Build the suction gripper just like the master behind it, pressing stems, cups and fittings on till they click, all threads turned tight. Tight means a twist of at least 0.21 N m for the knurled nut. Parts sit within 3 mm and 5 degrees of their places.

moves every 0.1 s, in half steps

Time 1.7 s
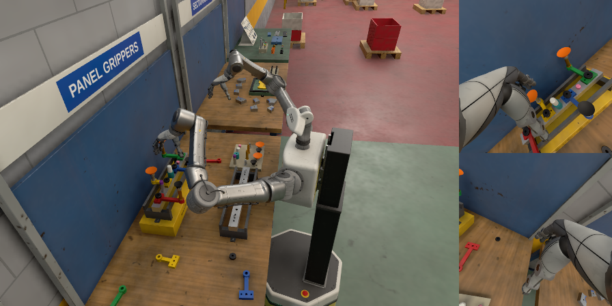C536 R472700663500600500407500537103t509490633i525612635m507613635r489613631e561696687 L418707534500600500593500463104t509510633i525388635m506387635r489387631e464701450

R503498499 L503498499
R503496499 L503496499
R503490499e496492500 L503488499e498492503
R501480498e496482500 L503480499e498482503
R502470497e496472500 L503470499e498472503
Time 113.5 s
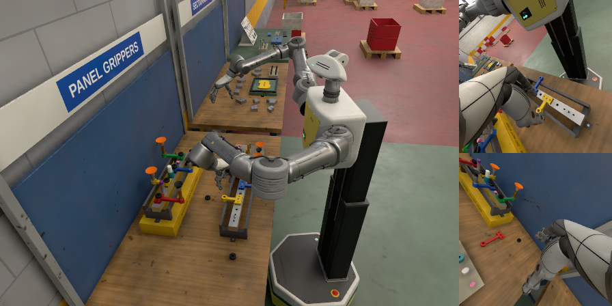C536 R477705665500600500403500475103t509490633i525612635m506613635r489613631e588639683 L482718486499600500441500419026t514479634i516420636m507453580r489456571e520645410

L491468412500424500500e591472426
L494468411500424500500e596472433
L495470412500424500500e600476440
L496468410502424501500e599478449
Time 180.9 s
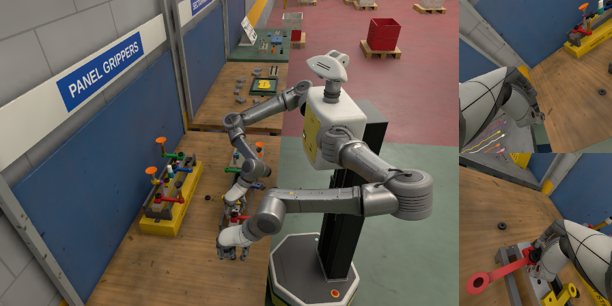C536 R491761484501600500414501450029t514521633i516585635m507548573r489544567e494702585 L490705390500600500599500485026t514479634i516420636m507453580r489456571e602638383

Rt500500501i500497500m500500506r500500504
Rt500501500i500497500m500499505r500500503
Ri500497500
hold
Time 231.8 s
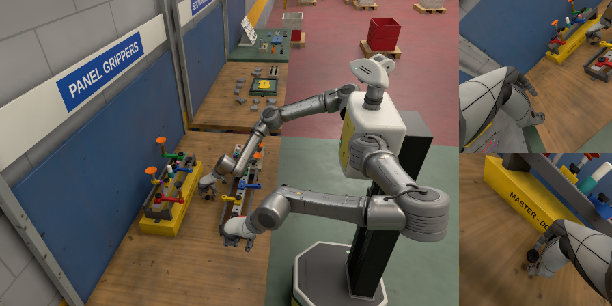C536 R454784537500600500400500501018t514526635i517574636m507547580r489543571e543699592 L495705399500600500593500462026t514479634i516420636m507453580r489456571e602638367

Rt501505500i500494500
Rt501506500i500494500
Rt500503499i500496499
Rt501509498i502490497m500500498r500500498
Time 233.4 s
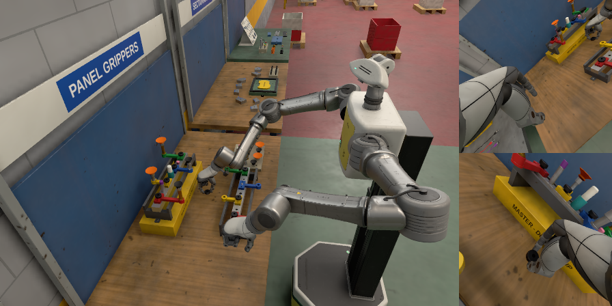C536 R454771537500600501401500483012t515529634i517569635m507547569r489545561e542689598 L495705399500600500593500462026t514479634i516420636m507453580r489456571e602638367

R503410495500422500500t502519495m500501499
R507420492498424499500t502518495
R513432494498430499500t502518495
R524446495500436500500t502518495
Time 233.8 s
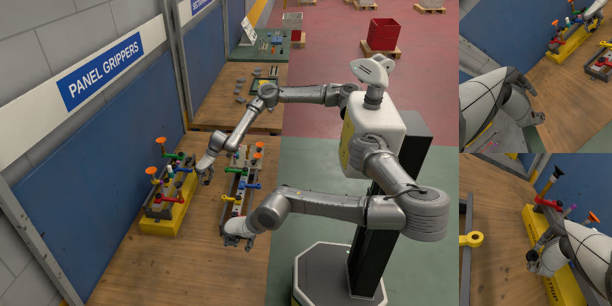C536 R455755536500600501424500436013t515529634i517569635m507548568r489546560e540670601 L495705399500600500593500462026t514479634i516420636m507453580r489456571e602638367

R535458495500438500500t502518495
R550470497499432497500t502518495
R562478501499424497500t502518495
R572486503499416497500t502518495
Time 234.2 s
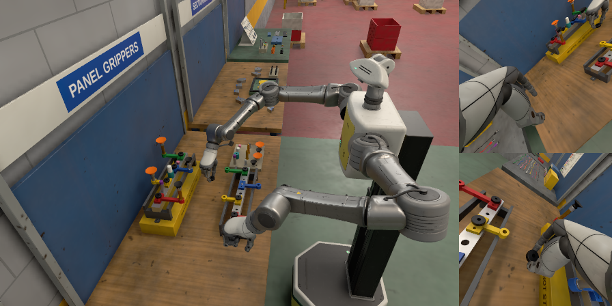C536 R464749535499600501463501407013t515529634i517569635m507548568r489546560e541673606 L495705399500600500593500462026t514479634i516420636m507453580r489456571e602638367

R578492506499414497500t502518495e500534493
R581498508499412497500t502518495e496526484
R584502507499412497500t502519495e497522482
R587508509499416497500t502519495e497522485
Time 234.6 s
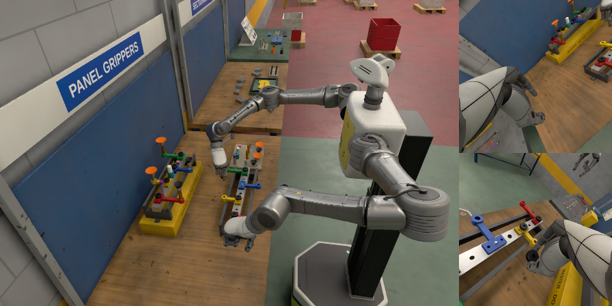C536 R479748536498600500523501403013t515529634i517569635m507548568r489546560e542677607 L495705399500600500593500462026t514479634i516420636m507453580r489456571e602638367

R589514510499422497500e496520486
R585518510501438498500t502518495e503518499
R576524509501456498500e507514508
R557530510502476497500
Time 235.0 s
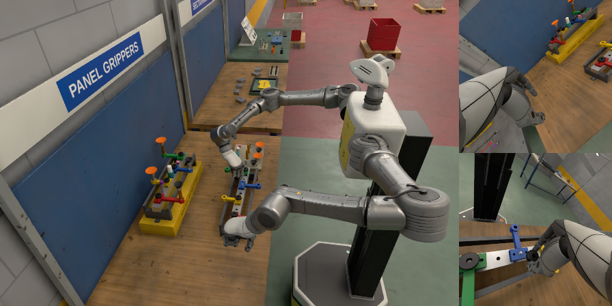C536 R496752538498600500564501423013t515529634i517569635m507548568r489546560e543680609 L495705399500600500593500462026t514479634i516420636m507453580r489456571e602638367

R537532508
R520522502
R509508501
hold
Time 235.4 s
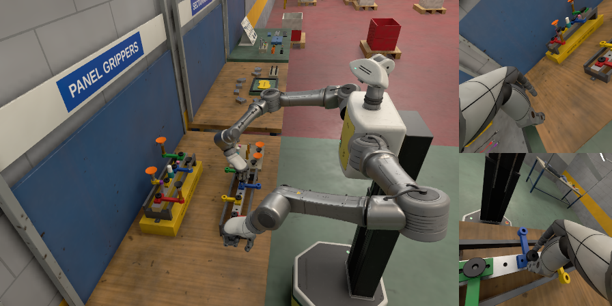C536 R501757539499600500566501425013t515529634i517569635m507548568r489546560e544683610 L495705399500600500593500462026t514479634i516420636m507453580r489456571e602638367

R503498502
hold
hold
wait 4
R501500498
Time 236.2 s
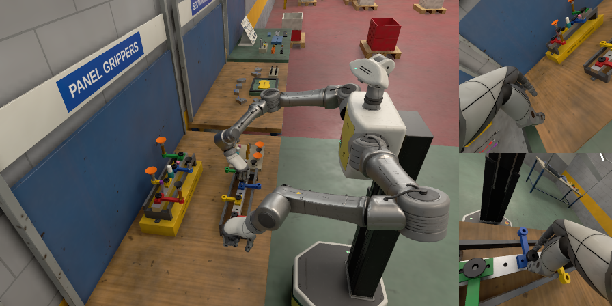C536 R501757539500600500566501425013t515529634i517569635m507548568r489546560e544683610 L495705399500600500593500462026t514479634i516420636m507453580r489456571e602638367

R500504496499500502500
R500506496
R501508498
R502510501
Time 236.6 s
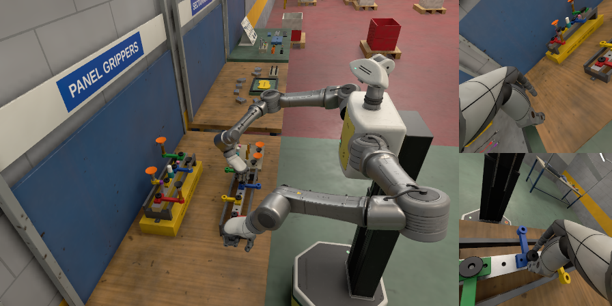C536 R500758537499600500566501425013t515529634i517569635m507548568r489546560e544684609 L495705399500600500593500462026t514479634i516420636m507453580r489456571e602638367

R503508502
hold
R503500502
hold
hold
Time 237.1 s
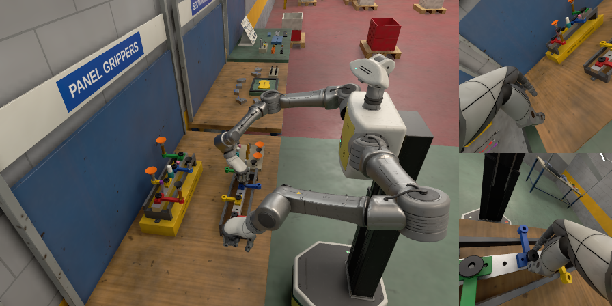C536 R500759538499600500566501425013t515529634i517569635m507548568r489546560e544685609 L495705399500600500593500462026t514479634i516420636m507453580r489456571e602638367

R502502501500544500500
R502502501500588500500e533486575
R502500504499606502500
R502502504499604502500
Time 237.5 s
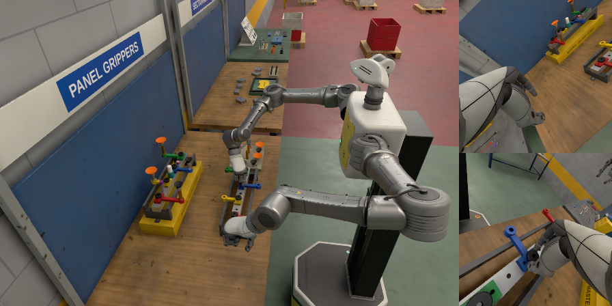C536 R500760538499600502514502401013t515530634i517569635m507548568r489546560e549681620 L495705399500600500593500462026t514479634i516420636m507453580r489456571e602638367

R503502502496596502500
R506502501496586502500e533512547
R508502498496582500500e549590542
R508502498497592501500e562652524
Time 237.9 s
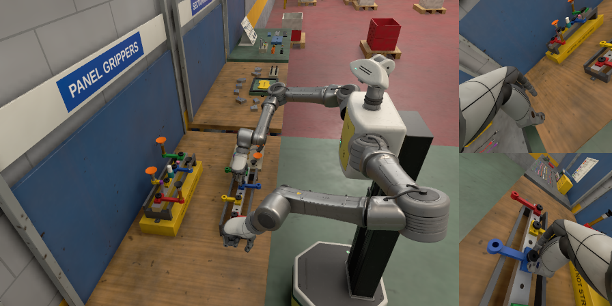C536 R500760538500600502454502411013t515529634i517568635m507548568r489546560e556684631 L495705399500600500593500462026t514479634i516420636m507453580r489456571e602639367

R507500500496598502500t503515497i501488497
R505498499495568504500t501505499i500496499
R505500499498528503500t500499500i501500500
Ri501500500
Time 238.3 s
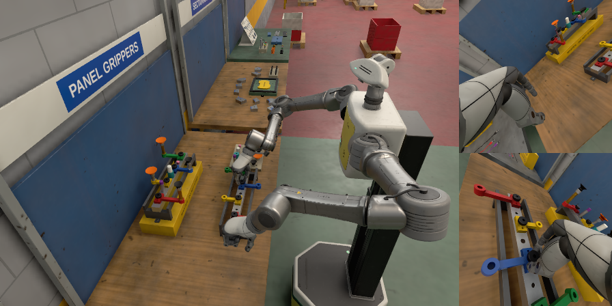C536 R500760538499600500423500436015t515528634i517570636m507548568r489546560e564704631 L495705399500600500593500462026t514479634i516420636m507453580r489456571e602638367

Rt500499500i501500500
Ri500501500
Rt500498500i500503500
Rt499496500i499506500m500499504r500499503
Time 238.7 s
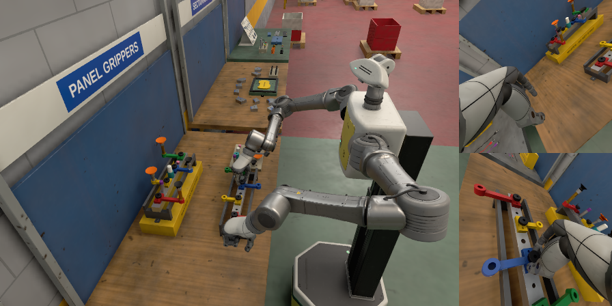C536 R500760538499600500423500436018t514526634i517572636m507548568r489546560e564704631 L495705399500600500593500462026t514479634i516420636m507453580r489456571e602638367

Rm500498507r500498506
Rt500499500m500498508r500497507
Rm500500507r500498507
Rm499501505r500500505
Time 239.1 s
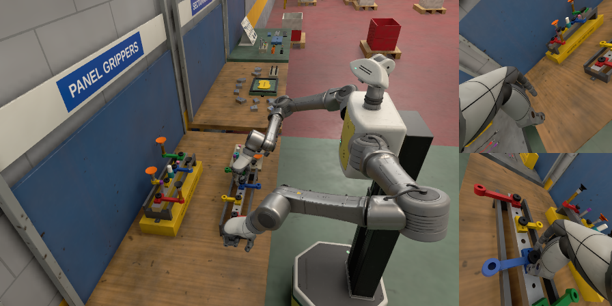C536 R500760538499600500423500436021t514524634i517576636m507547577r489543569e564704631 L495705399500600500593500462026t514479634i516420636m507453580r489456571e602638367

Rt500501500m500500502
R507498511m500500502r500500502
R512498523500498500500
R509498537500484500500
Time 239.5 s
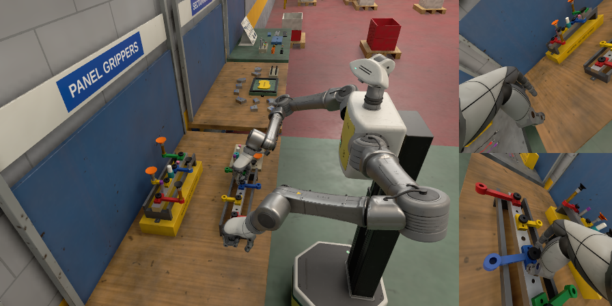C536 R501760540499600500425500434022t514525634i516580636m507547580r489543571e566704633 L495705399500600500593500462026t514479634i516420636m507453580r489456571e602638367

R501498547501470498500
R504498549501464498500
R514500540498464499500i500492499
R527498520498464499500i501491499
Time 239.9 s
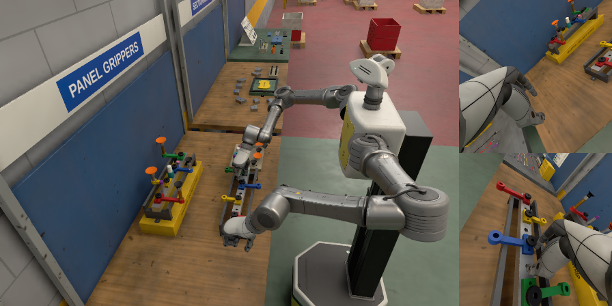C536 R502760549499600500443500418022t514525634i515580636m507547580r489543571e567694640 L495705399500600500593500462026t514479634i516420636m507453580r489456571e602638367

R537498500500462500500i501491499
R534498478500460500500i502494499
R520500465500460500500
R503500463501462498500i500503500
